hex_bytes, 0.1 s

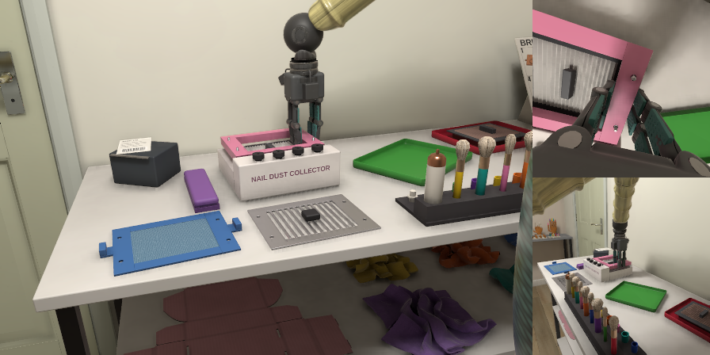R 78 304 1034, 0 100 0, 95 0 30, 31. Base. Camera 387, -2 37 93, 100 4 0

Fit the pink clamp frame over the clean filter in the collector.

80080581C800800800CC3800800800
